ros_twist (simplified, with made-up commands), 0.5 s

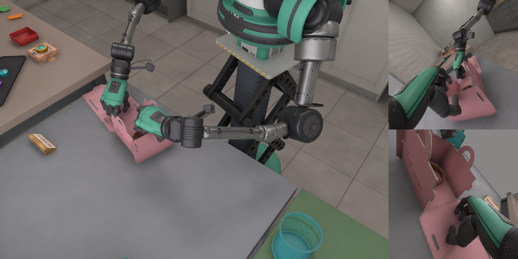R 498 -106 -4, 1 1 -100, 81 59 2, 18, tips 15 23 104, 17 69 106, 6 44 73, -10 41 65, -22 40 58. L 489 76 90, 10 -44 -89, -19 87 -45, 21, tips 16 -22 107, 17 -72 108, 6 -44 74, -10 -40 66, -22 -39 60. Base. Camera 754 658 762, -40 -55 -73, -80 60 0

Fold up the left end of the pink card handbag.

right_twist: {linear: {x: 0.000, y: 0.000, z: 0.000}, angular: {x: 0.00, y: 0.00, z: 0.00}}
right_gripper: {position: 0.020}
right_thumb: {thumb_x: 0.000, thumb_y: 0.000, thumb_z: 0.000}
right_index: {index_x: 0.000, index_y: 0.000, index_z: 0.000}
right_middle: {middle_x: 0.000, middle_y: 0.000, middle_z: 0.000}
right_ring: {ring_x: 0.000, ring_y: 0.000, ring_z: 0.000}
right_little: {little_x: 0.000, little_y: 0.000, little_z: 0.000}
left_twist: {linear: {x: 0.001, y: -0.013, z: -0.009}, angular: {x: 0.00, y: 0.00, z: 0.00}}
left_gripper: {position: 0.022}
left_thumb: {thumb_x: 0.001, thumb_y: 0.003, thumb_z: 0.001}
left_index: {index_x: 0.000, index_y: 0.000, index_z: 0.000}
left_middle: {middle_x: 0.000, middle_y: 0.000, middle_z: 0.000}
left_ring: {ring_x: 0.000, ring_y: 0.000, ring_z: 0.000}
left_little: {little_x: 0.000, little_y: 0.000, little_z: 0.000}
cmd_vel: {linear: {x: 0.000, y: 0.000}, angular: {z: 0.000}}
